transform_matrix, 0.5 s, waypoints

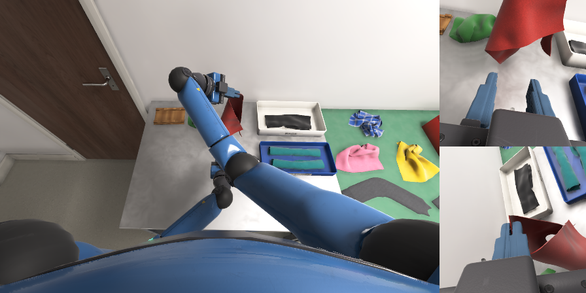R 625 -57 359, 31 -76 -57, -83 7 -55, 2. L 479 -19 151, 91 -5 -41, -7 -100 -1, 40. Base. Head 0 60. Camera 97 0 894, 50 0 -87, 0 -100 0
right matrix: -0.455 -0.835 0.310 0.625 -0.645 0.068 -0.761 -0.057 0.614 -0.546 -0.570 0.359; gripper: 0.002
left matrix: 0.405 -0.066 0.912 0.479 -0.040 -0.998 -0.054 -0.019 0.913 -0.014 -0.407 0.151; gripper: 0.040
base: 0.000 0.000 0.000
head: -0.001 1.050

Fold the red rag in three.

right matrix: -0.572 -0.762 0.305 0.625 -0.630 0.169 -0.758 -0.052 0.526 -0.626 -0.576 0.358; gripper: 0.000
left matrix: 0.181 0.036 0.983 0.477 0.009 -0.999 0.035 -0.036 0.983 0.002 -0.181 0.157
